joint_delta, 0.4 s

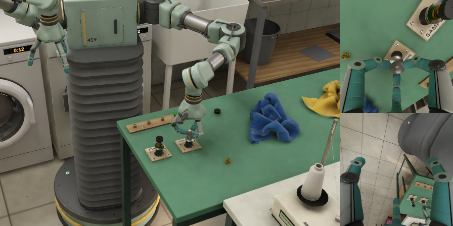R joints 143 47 -110 144 -80 91 148, 262 -193 258, 0 0 -100, 0 100 0, 142, tips 0 -82 147, 71 41 147, -71 41 147. L joints 90 45 -97 96 -121 99 -83, 520 257 60, 0 0 -100, -24 -97 0, 26, tips 0 23 131, 18 -10 131, -17 -9 131. Torso joints 371. Camera 1793 -159 1118, -78 21 -59, 23 97 4

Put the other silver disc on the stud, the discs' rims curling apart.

L487499499498495488505485t500499499i497502498m503501498
